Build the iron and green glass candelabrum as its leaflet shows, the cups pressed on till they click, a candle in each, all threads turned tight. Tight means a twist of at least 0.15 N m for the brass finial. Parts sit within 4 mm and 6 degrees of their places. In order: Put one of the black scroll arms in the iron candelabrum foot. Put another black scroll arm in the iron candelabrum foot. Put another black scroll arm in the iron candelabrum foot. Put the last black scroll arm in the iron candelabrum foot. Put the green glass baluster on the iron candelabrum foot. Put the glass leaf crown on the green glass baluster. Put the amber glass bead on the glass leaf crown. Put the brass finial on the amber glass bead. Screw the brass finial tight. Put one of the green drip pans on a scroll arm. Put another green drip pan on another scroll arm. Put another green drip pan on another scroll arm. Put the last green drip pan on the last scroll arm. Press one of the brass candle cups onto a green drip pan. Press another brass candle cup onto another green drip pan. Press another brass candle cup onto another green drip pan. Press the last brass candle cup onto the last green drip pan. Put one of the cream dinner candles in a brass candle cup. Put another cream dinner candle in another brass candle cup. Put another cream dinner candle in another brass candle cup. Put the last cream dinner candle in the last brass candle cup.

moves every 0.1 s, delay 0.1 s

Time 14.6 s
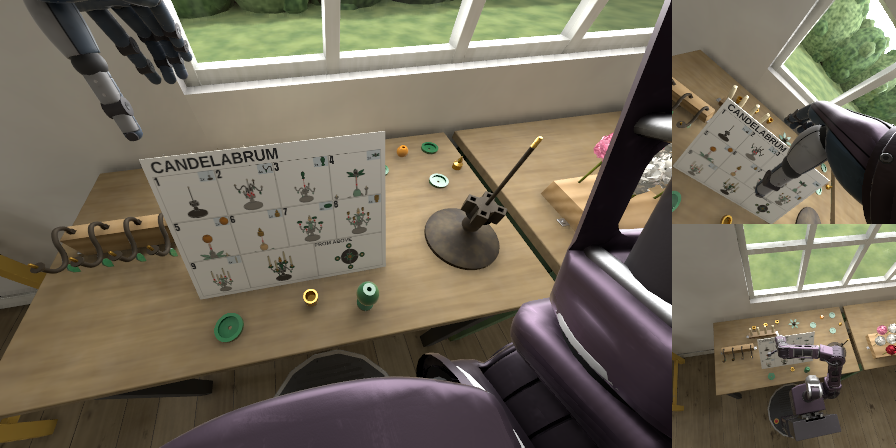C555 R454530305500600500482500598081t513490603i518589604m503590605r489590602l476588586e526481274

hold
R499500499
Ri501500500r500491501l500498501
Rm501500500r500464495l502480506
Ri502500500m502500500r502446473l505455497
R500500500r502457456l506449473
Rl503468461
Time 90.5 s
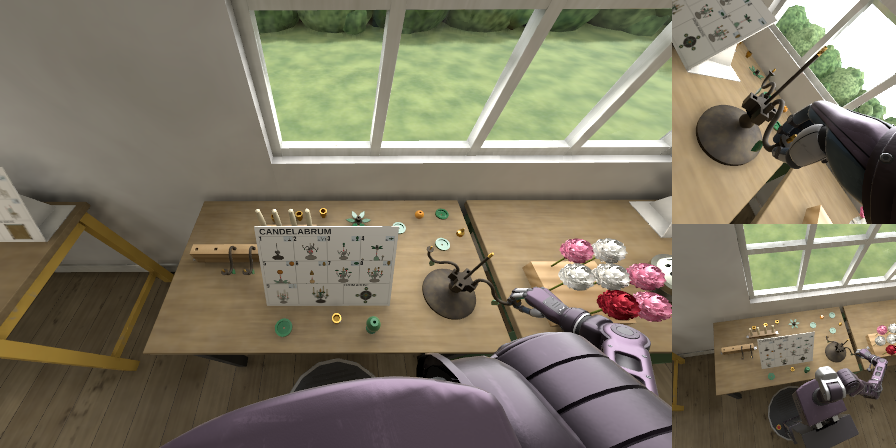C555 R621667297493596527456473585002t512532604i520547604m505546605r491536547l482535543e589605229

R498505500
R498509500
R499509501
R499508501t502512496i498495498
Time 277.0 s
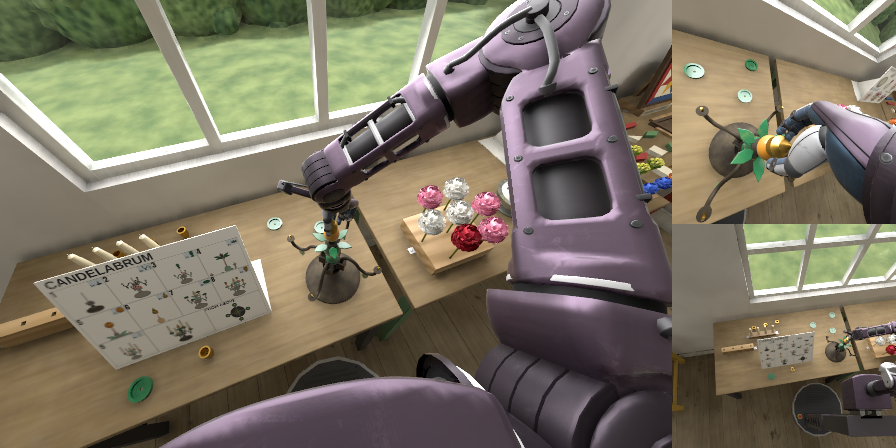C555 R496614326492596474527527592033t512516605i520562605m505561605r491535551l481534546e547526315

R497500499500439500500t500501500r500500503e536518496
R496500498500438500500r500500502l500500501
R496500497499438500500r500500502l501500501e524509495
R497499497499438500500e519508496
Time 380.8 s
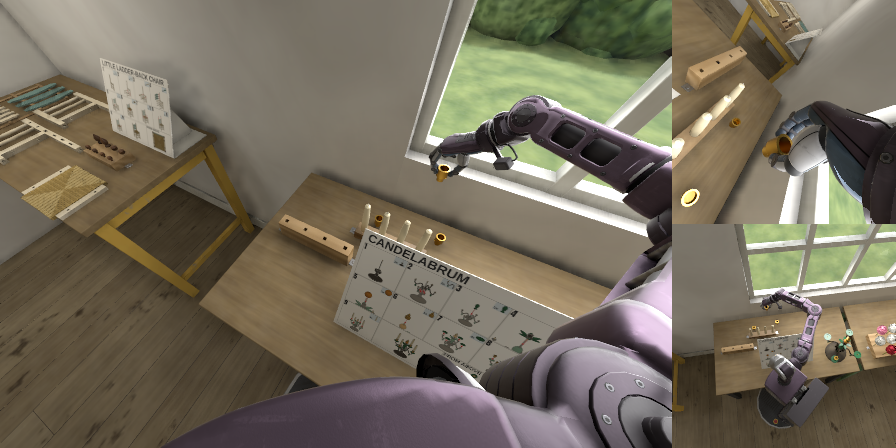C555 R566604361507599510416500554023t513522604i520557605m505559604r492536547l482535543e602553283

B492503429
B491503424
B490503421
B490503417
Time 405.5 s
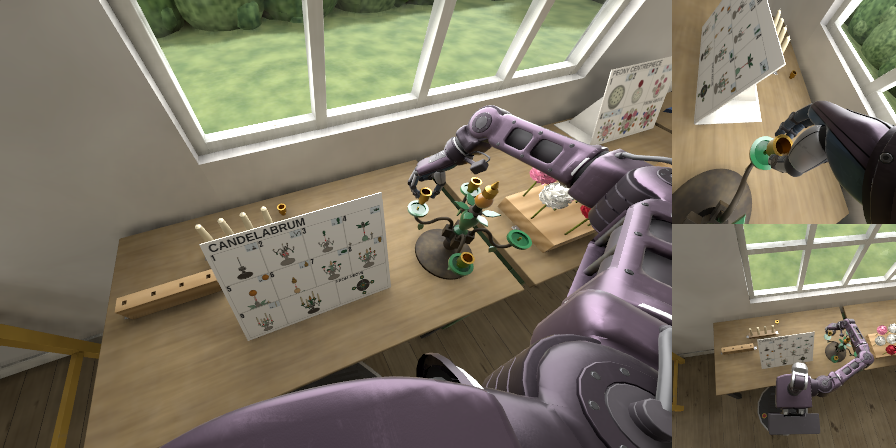C555 R556616352511598483408517536023t512521604i520556605m505558605r492536547l482535543e594558293

R498504499501501499500
R498505498501500499500
R498506499501500498500
R497506499
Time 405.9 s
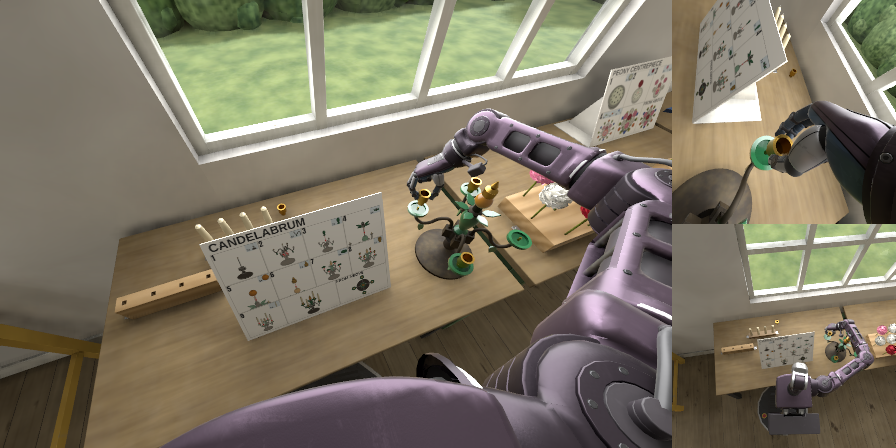C555 R556618352512598484408517536023t512521604i520556605m505558605r492536547l482535543e594559293

R498505499501500499500
R498505499501500499500
R499505499
R499505499
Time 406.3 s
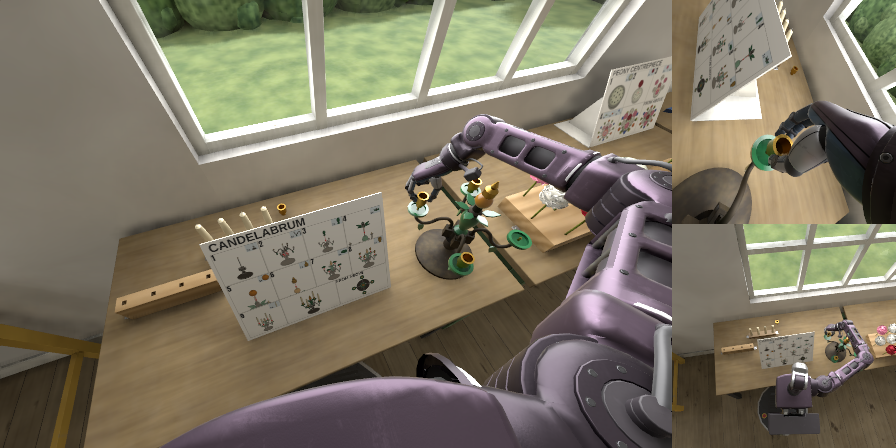C555 R555620353514598485409518537023t512521604i520556605m505558605r492536547l482535543e594560293

R499505499
R499505499
R499505499
R500505499
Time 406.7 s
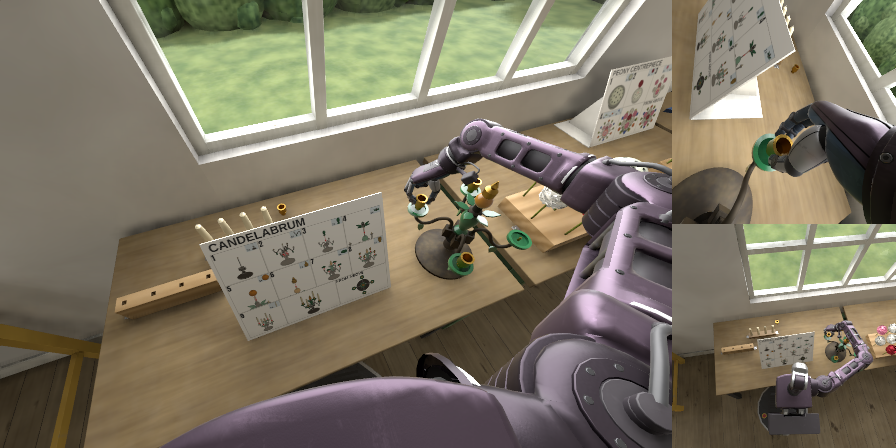C555 R555623353514598485409519537023t512521604i520556605m505558605r492536547l482535543e594561293

R500505499
R499505499
R499504499
R499499499
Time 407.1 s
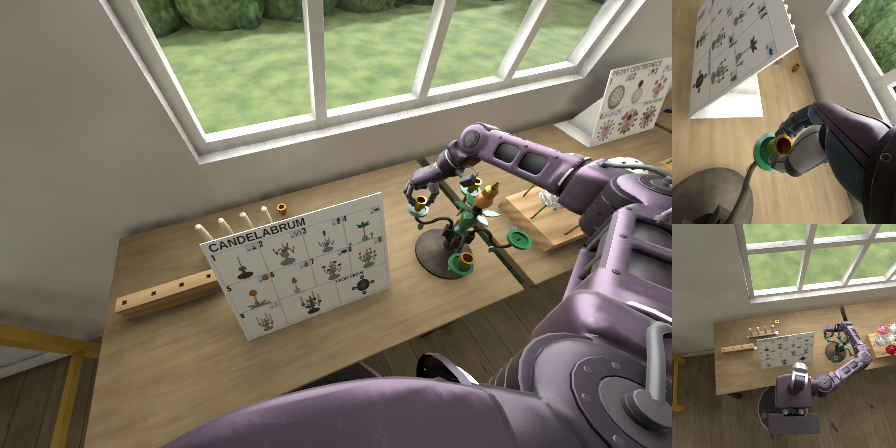C555 R555625353514598485409518537023t512521604i520556605m505557605r492536547l482535543e594561293

R500498499
hold
hold
hold
hold
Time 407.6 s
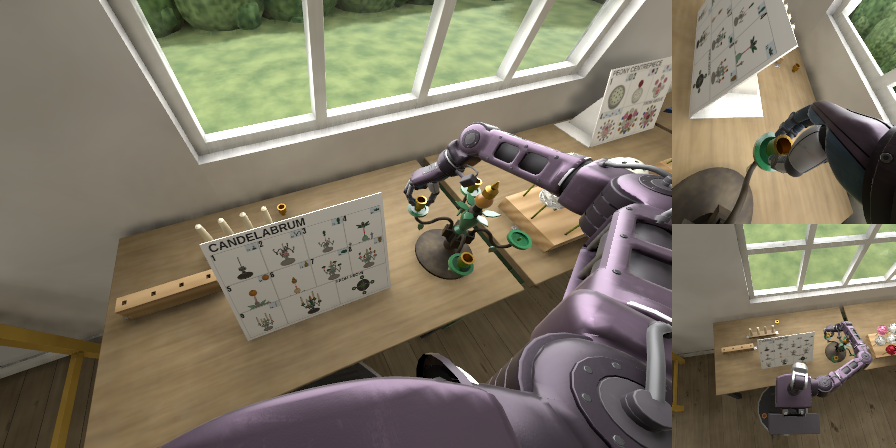C555 R555624353514598485409518537023t512521604i520556605m505557605r492536547l482535543e594561293

R500501498
R500503498t502520495i498492498m500489496l500499500
R500505498t503531488i498486496m499484493
R500506499t504534485i498484494m499482491
R500507499i498483494m499481491
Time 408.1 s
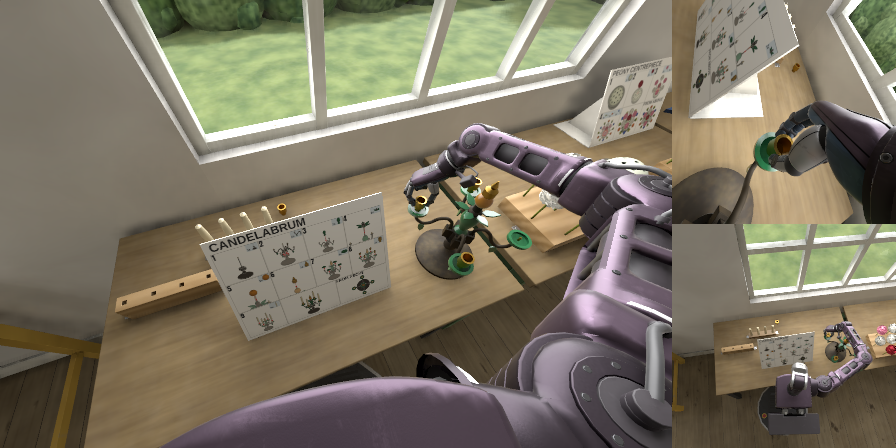C555 R555625353514598485409518537022t512522604i520555605m505557605r492536547l481535543e594562293

R500509499t504534485
R501509499t504534484i497485495m500482492l501501500
R501510499
hold
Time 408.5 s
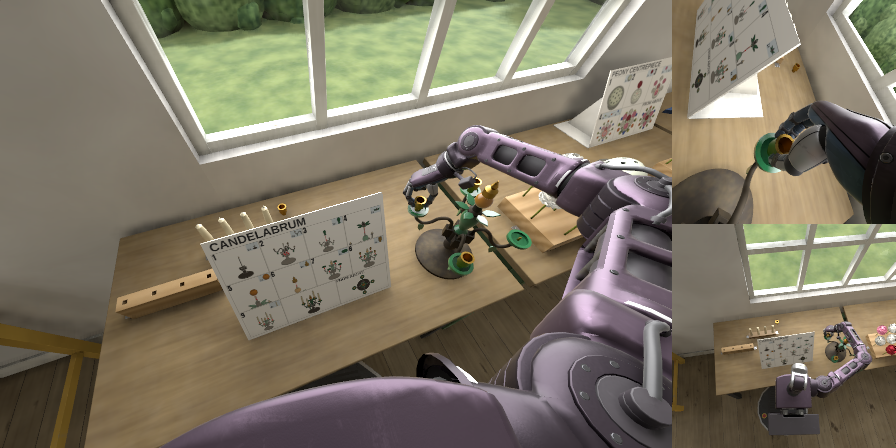C555 R555626353513598486409518537020t513522604i520554605m504556604r492536547l482535543e594562294

hold
hold
hold
R502501499t502527490i499489497m499487496
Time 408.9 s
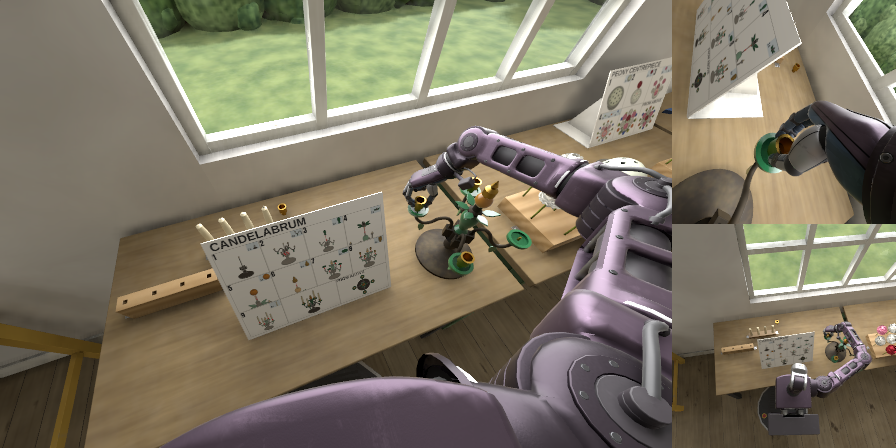C555 R555626353513598486409517537020t513522604i519554605m505556603r492536547l482535543e594563294

R502496499t500510498i500496499m500495499
R501496499t500499500i500501500m500501500
R501497499t500497500i499503500m501503500
R500498498t500496500i499504500m500504500
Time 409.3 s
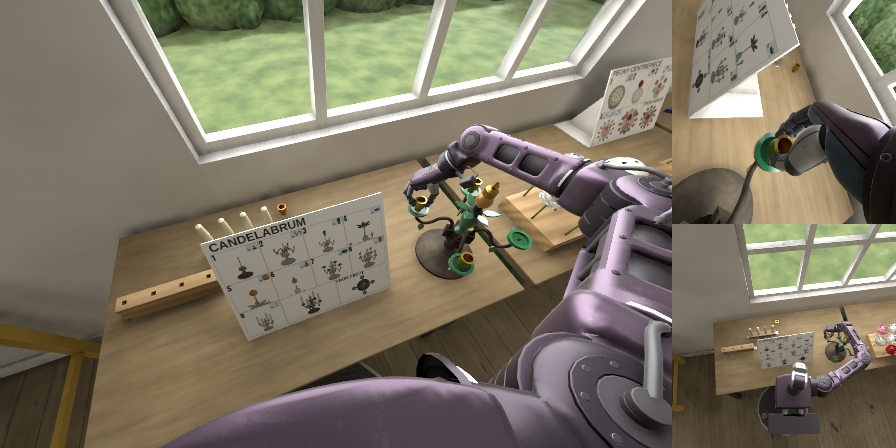C555 R555625353513598485409518537022t513521605i520555605m505557604r492536547l482535543e594562293

R499497498t500490499i500509500m500510500r500500501l500498502
R499491499t500493500i501510500m500511501r500498505l500499502
R499483499t500496500i501507500m500506501r500499504l500498504
R499480499i501501500m500499500l500500503
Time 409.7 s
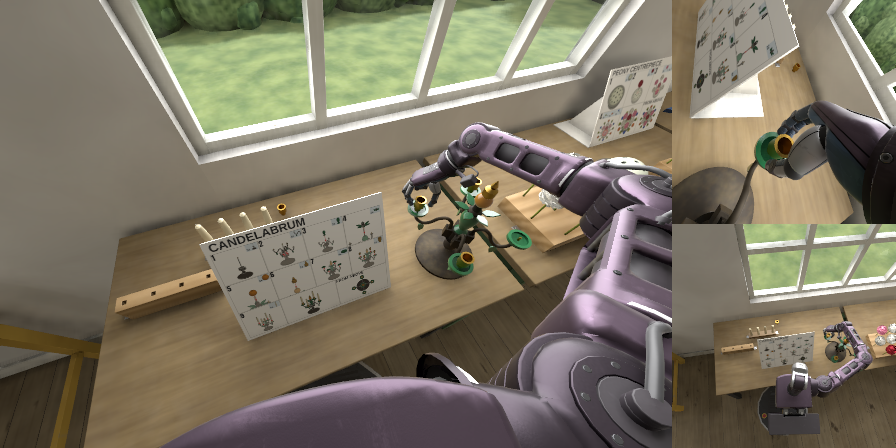C555 R555624352514598485409519537040t513513604i519564605m505567604r492535549l482534544e594561293

R498482499t500501500i500499500m500496500r500500502l500499502
R498489499l500500501
Rr500500502l500500501
Rr500500502l500500501
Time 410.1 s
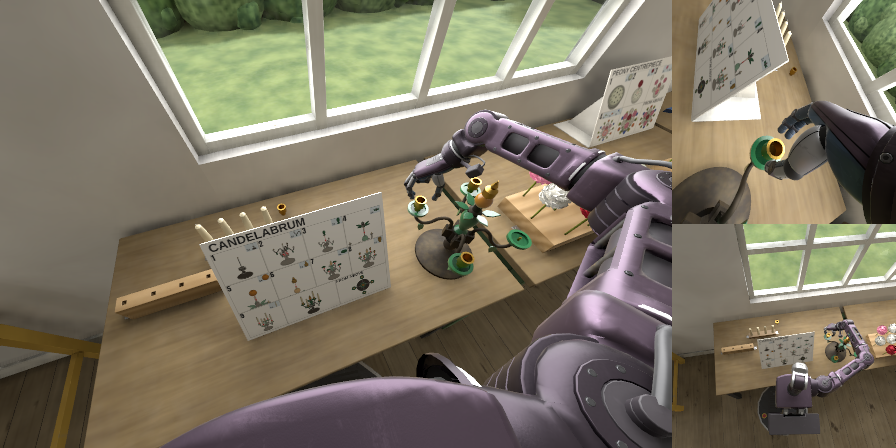C555 R555618352514598485409518537041t513513604i520566605m505566605r492535552l482533547e595559292

Rl500500501
Rl500500501
R498496499501502501500t500497500i500503500m500503500r500500501
R496490498503508502500r500499501l501500501
R495484497505514503500i500502500
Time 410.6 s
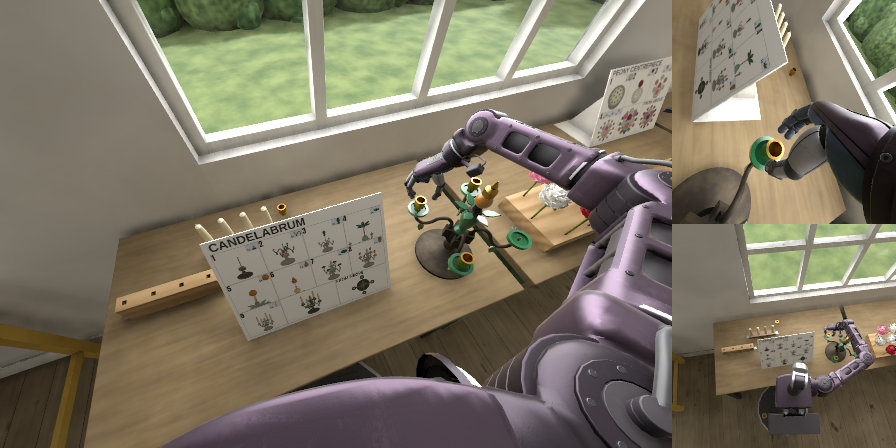C555 R555617352513598485409518537041t513513604i520566605m505566605r492534555l481533549e595559292

R493482496506518504500
R492485496506517505500
R491489497506514504500
R492494498504509502500
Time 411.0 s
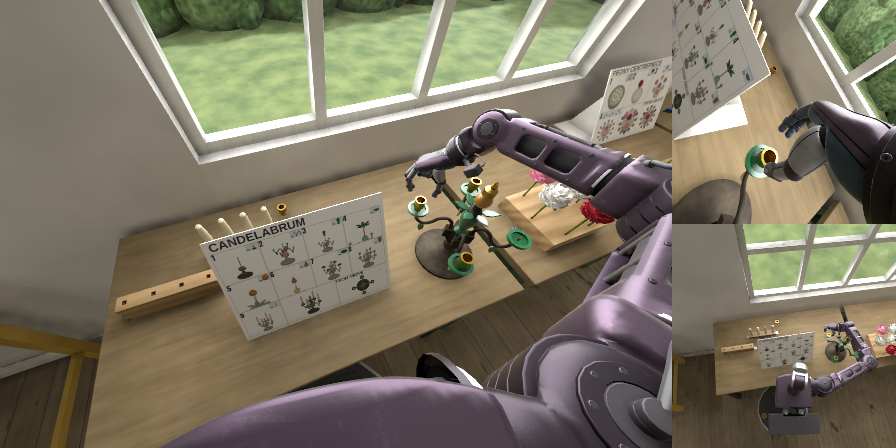C555 R553611352506599490418511556046t512510604i520568605m505568605r492534555l482533550e599557286

hold
hold
hold
hold
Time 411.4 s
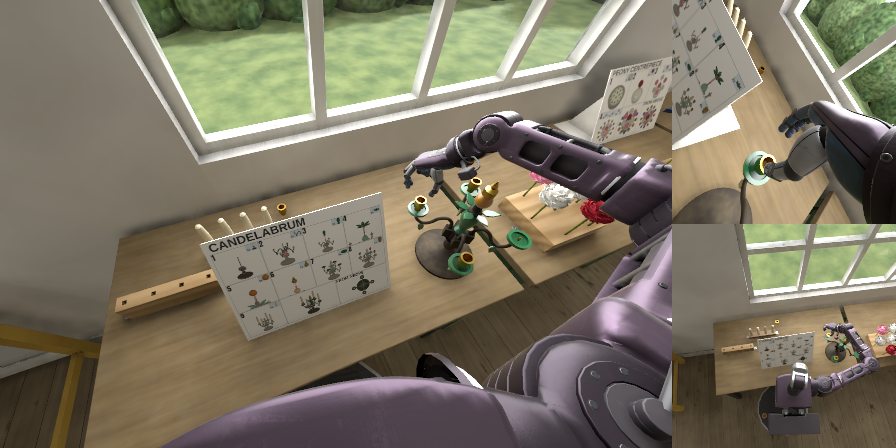C555 R551610352504600493423507563046t512510604i520568605m505568605r492534555l482533550e601556284

B500499502
B501498509
B502496519
B502493530
R499500500 B503491540
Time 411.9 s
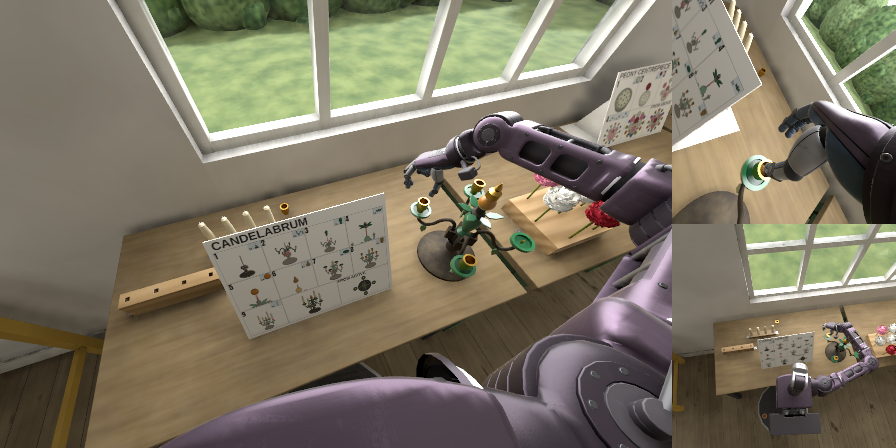C555 R551610352504600493423507563046t512510604i520568605m505568605r492534555l482533550e601557285

B504489550
B505487559
B505485565
B506484571
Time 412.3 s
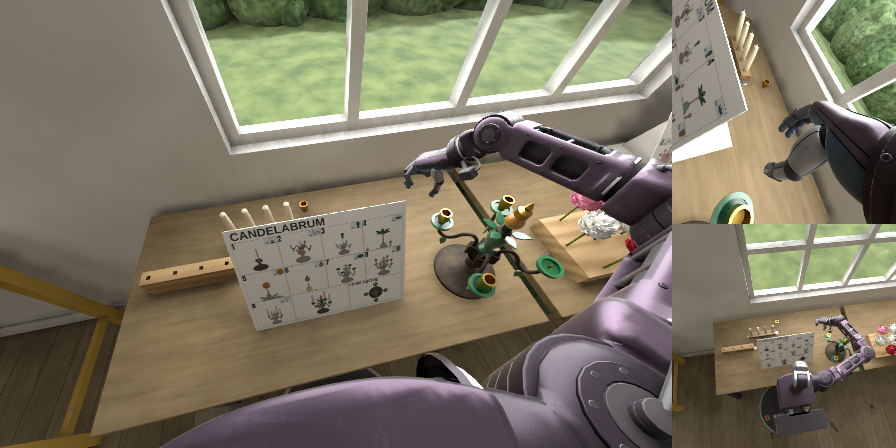C555 R551610352504600493423507563046t512510604i520568605m505568605r492534555l482533550e600556287

B507483577
B508482581
B508482583
B507482584
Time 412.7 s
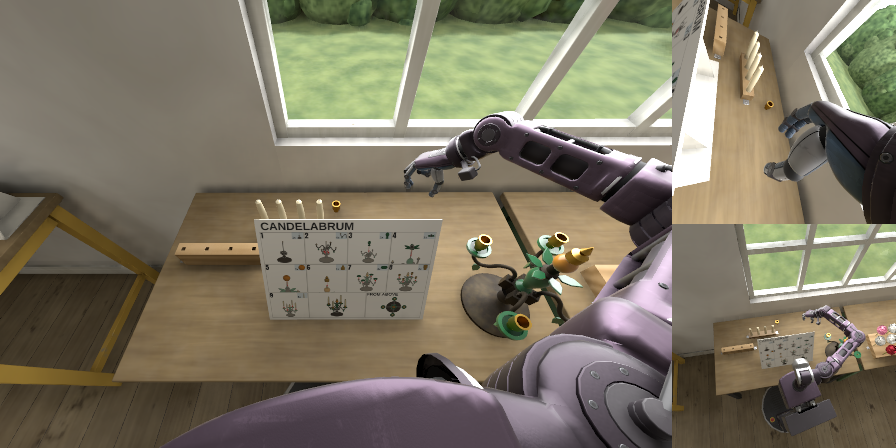C555 R551610351504600493423507563046t512510604i520568605m505568605r492534555l482533550e601556285

B507482583
B507482582
B507482579
B506483574
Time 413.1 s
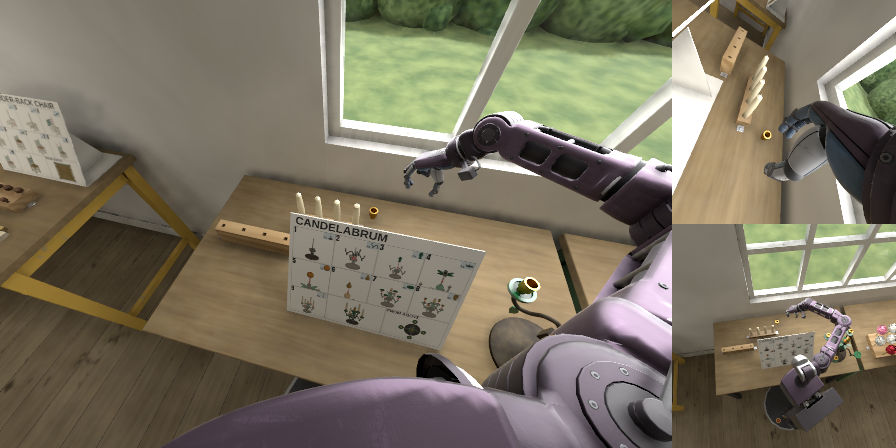C555 R551610351504600493423507563046t512510604i520568605m505568605r492534555l482533550e601556285

B506485568
B506487561
B505488553
B503490545
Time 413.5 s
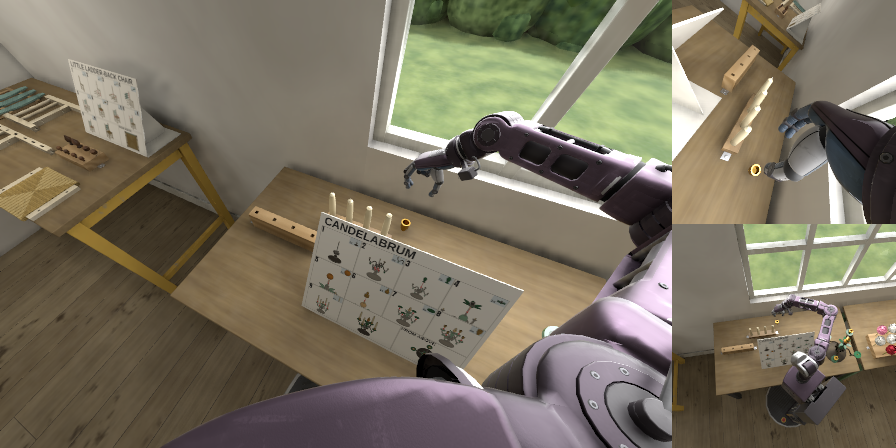C555 R551610351504600493423507563046t512510604i520568605m505568605r492534555l482533550e601556284

B502492535
B502495524
B501497513
hold
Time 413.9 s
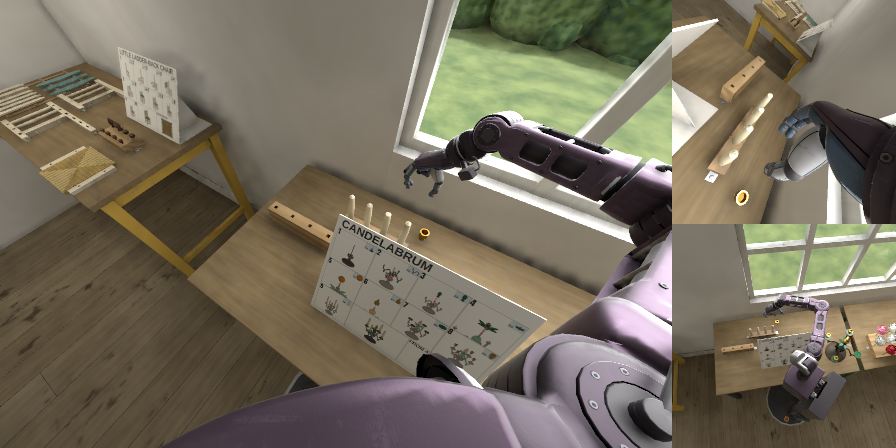C555 R551610351504600493423507563046t512510604i520568605m505568605r492534555l482533550e600556285

hold
hold
hold
hold
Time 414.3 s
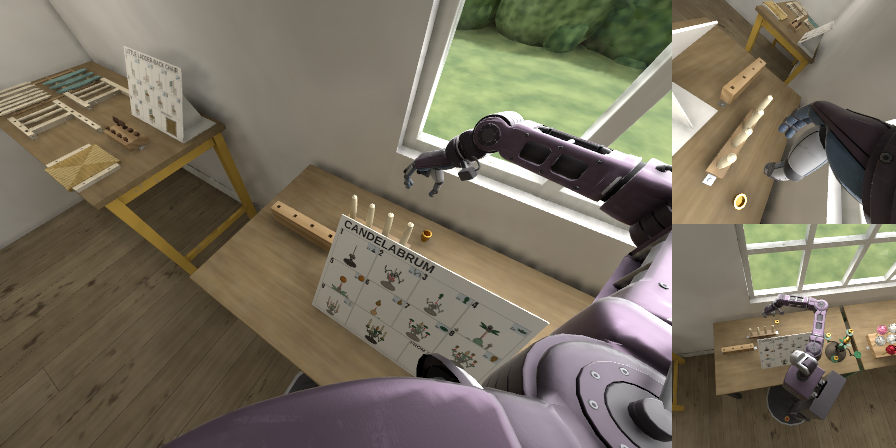C555 R551610351504600493423507563046t512510604i520568605m505568605r492534555l482533550e601556284

R504507500
R510515500501502500500
R517530501501503501500
R522541501502505501500
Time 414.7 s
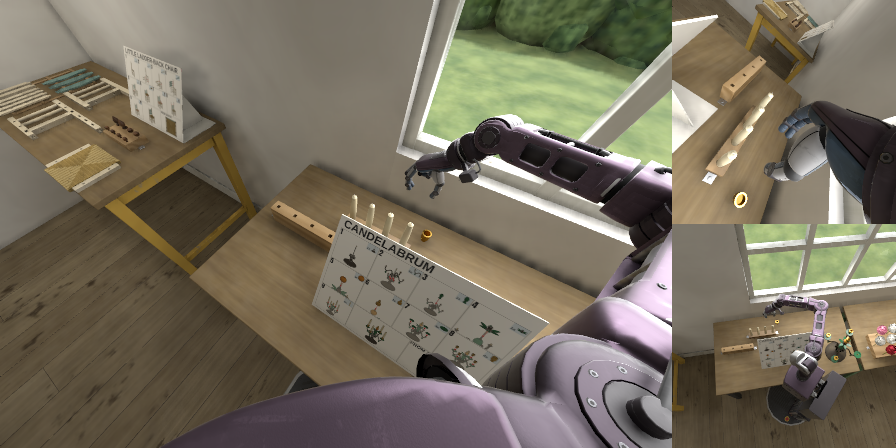C555 R553612352504600493423507563046t512510604i520568605m505568605r492534555l482533550e601557284

R526552501503507501500
R527556502504508501500
R526555501503507501500
R523550501503507501500
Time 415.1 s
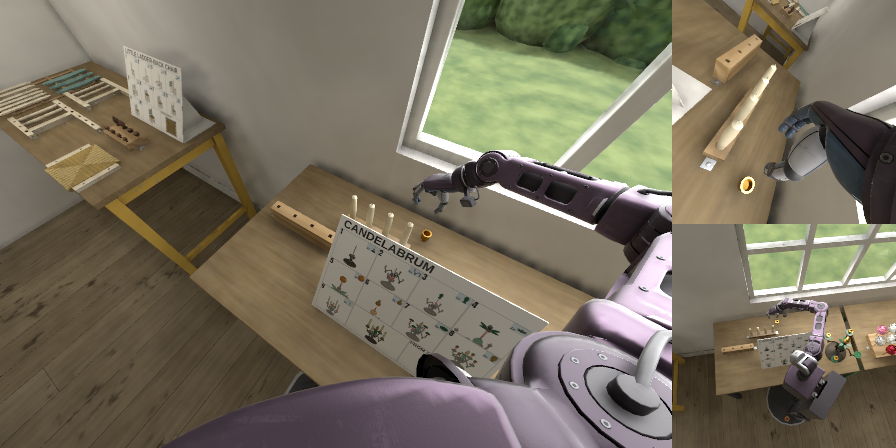C555 R562631353501600496428503570046t512510604i520568605m505568605r492534555l482533550e602562282

R518542501503506500500
R514535501502504500500
R509525500501502500500
R505518499501501500500
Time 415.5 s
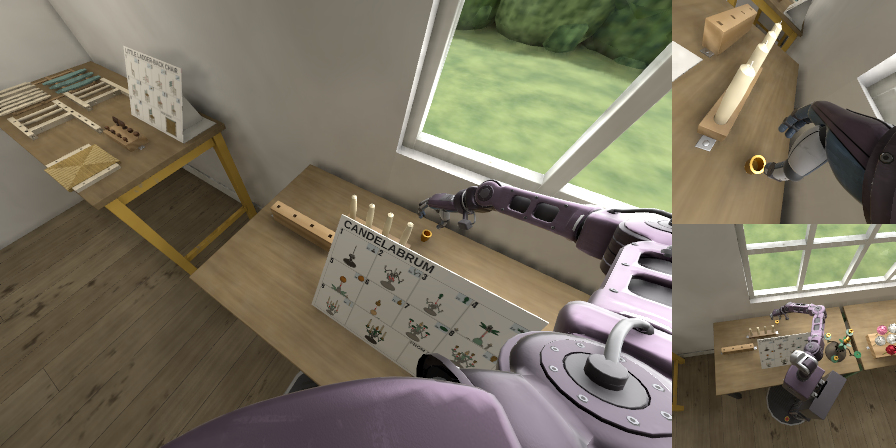C555 R569646353500600499433501575046t512510604i520568605m505568605r492534555l482533550e600570282

R502509499
hold
hold
hold
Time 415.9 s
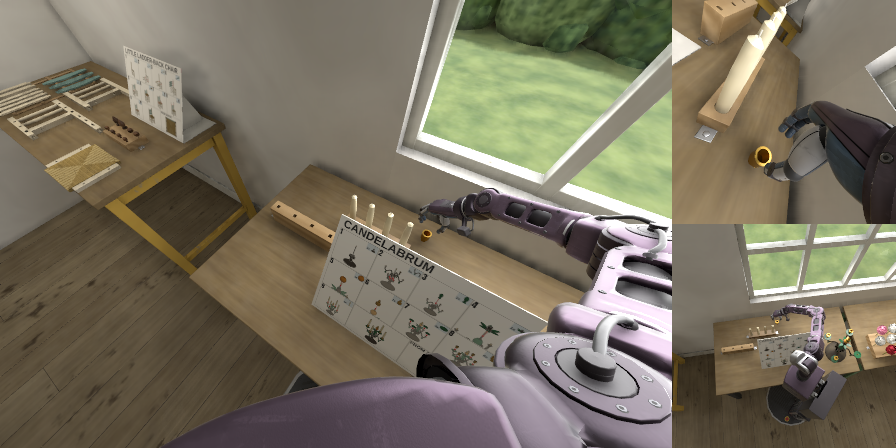C555 R572653353500600500434500576046t512510604i520568605m505568605r492534555l482533550e598573283

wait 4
R499499500
hold
hold
R499499500
hold
hold
R499508499
R500517498e494509504
R500526498
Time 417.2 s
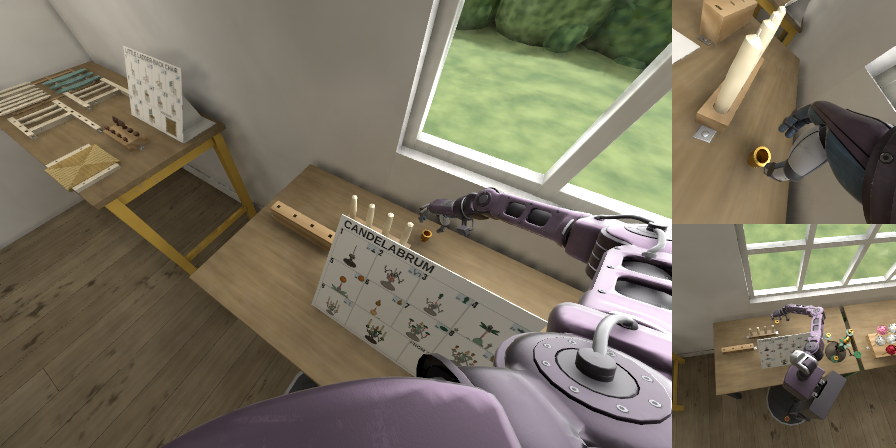C555 R572653354500600500434500576046t512510604i520568605m505568605r492534555l482533550e598573283

R500528499
R499526499
R499519499
R499510499
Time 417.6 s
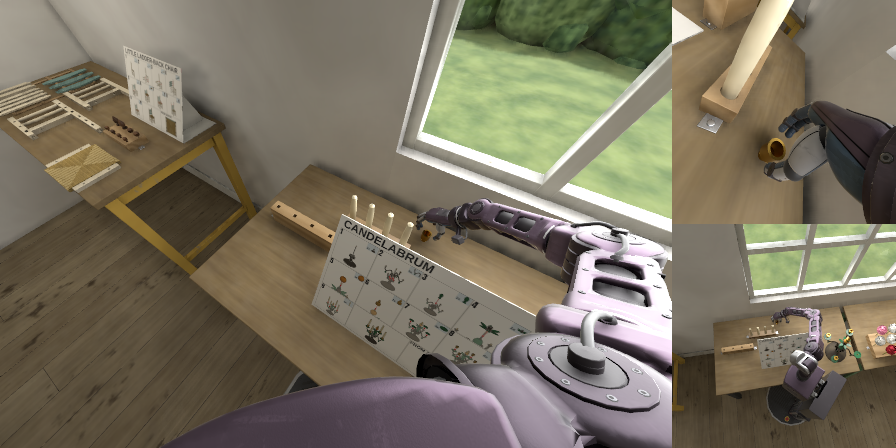C555 R572664353500600500434500575046t512510604i520568605m505568605r492534555l482533550e594580284

hold
hold
hold
Rt500513500i500488500m500488500
hold
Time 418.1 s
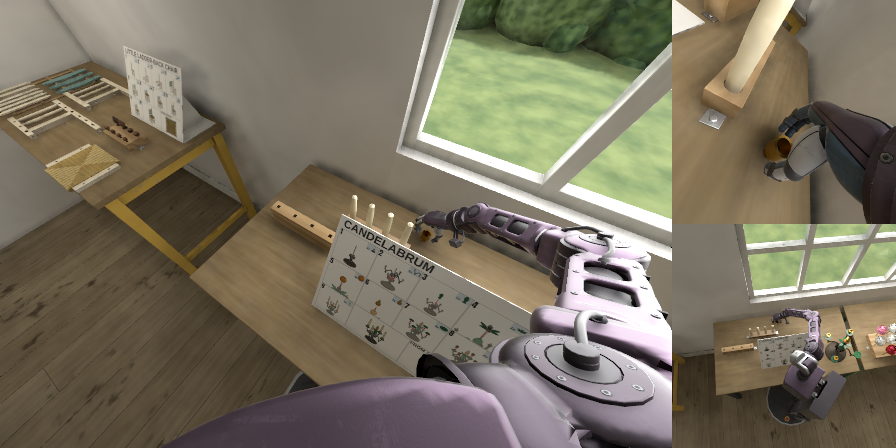C555 R572666353500600500434500576046t512510604i520568605m505568605r492534555l482533550e593582285

R499499499t500512500i500488500m500488500
Rt500503500i500495500m500495500
Rt500500499i500499500m500499500
Rt501506498i500499499m500498499r500500499
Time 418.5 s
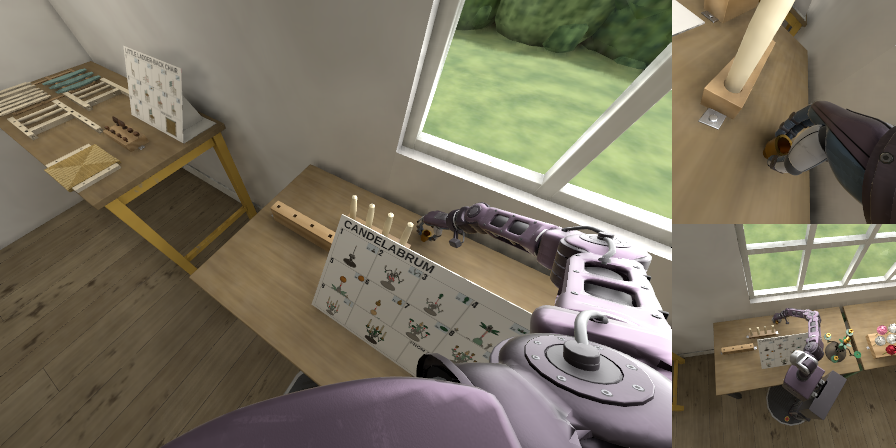C555 R572666353500600500434500576025t512520605i520557606m506557606r492534555l482533550e593582285

Rt501512497i499497499m500497498r500500497l500500498
Rt501512498i499495499m500495498
Rt501512498i499494499m499494498
Rr500500498l501500498
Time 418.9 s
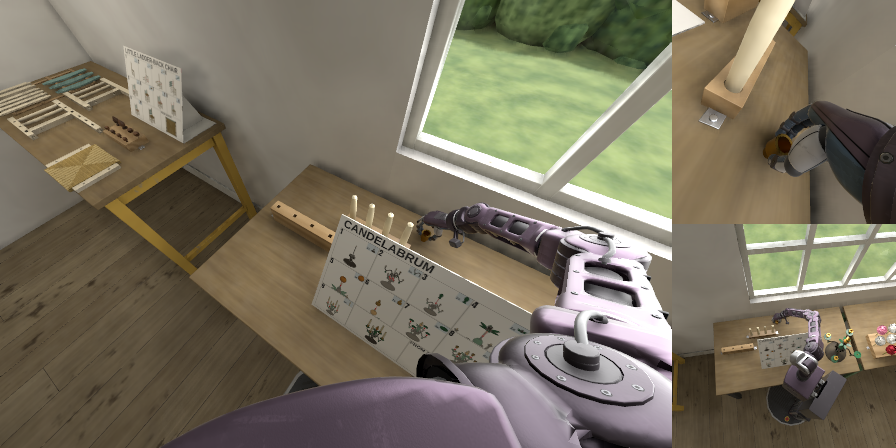C555 R572666353500600500434500576023t513521604i520557605m506557605r492534553l482533548e593582285

Rr500500498
Rm500494498r500500498l500500498
hold
R499497499t500511497r500500498l500500498
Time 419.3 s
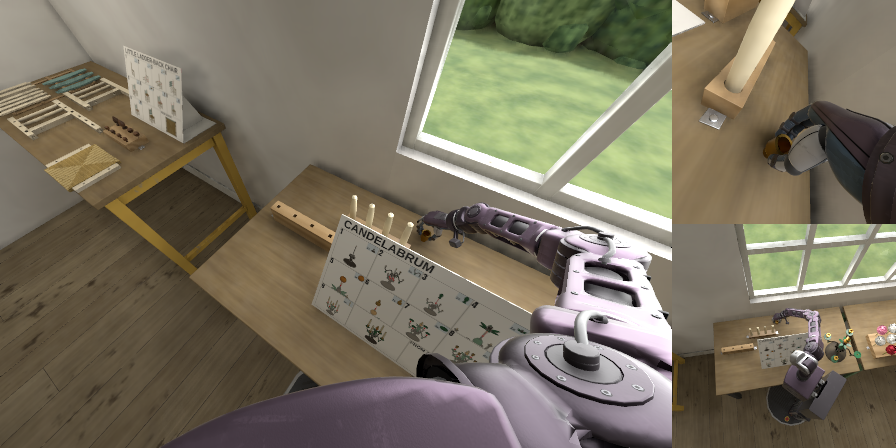C555 R572666353500600500434500576023t513521604i520557605m505557605r492533551l482533546e593582285

R499488499
R499476499
R499458500r500501499l500501499
R498443500500499500500
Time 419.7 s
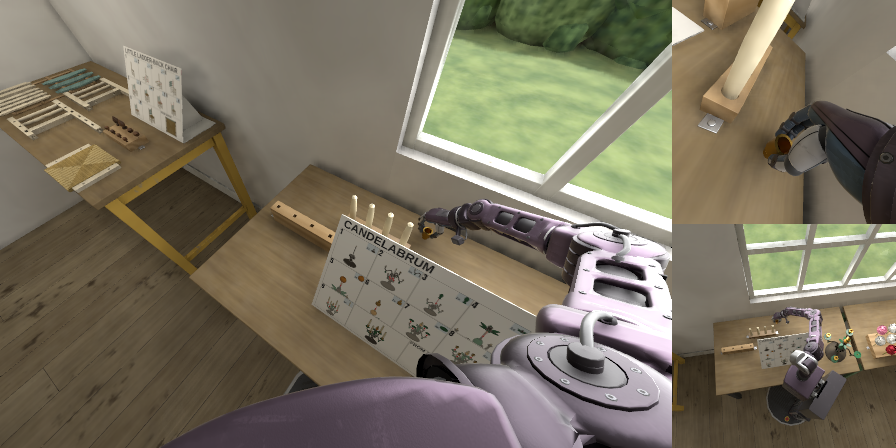C555 R572661353500600500434500576023t513521604i520557605m505557605r492533549l482533544e595579284

R497434500
R497435499500498500500r499501499l500501499
R497442499e512472491
R498452499
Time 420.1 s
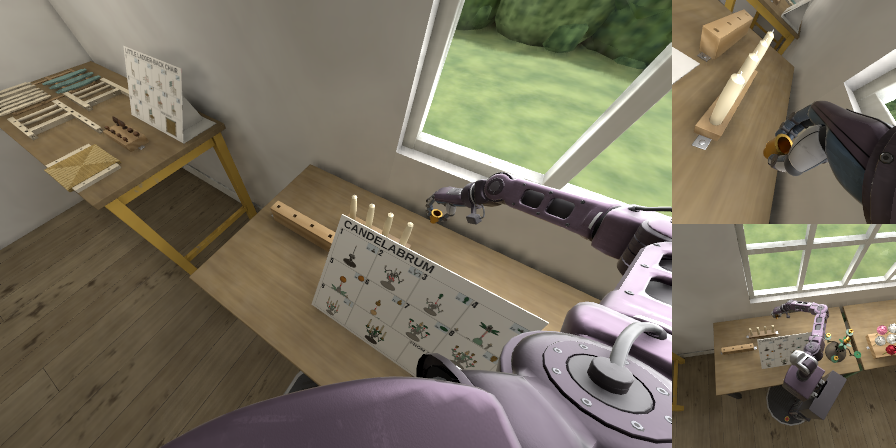C555 R571637353500600501433500574023t513521604i520557605m505557605r492535548l482535543e602566280

R498465500
R498476500r500501499
R498487500
hold
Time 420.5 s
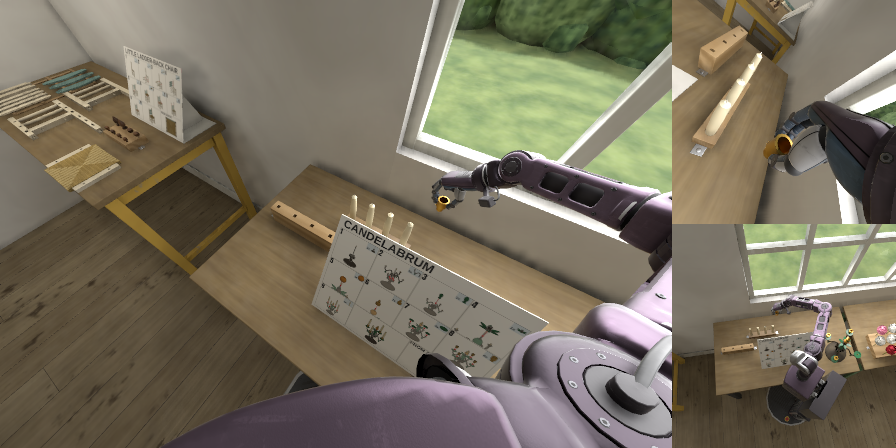C555 R571625353500600500433500574023t513521604i520557605m505557605r491535547l482535543e605560277

R498498500
hold
hold
R499498499
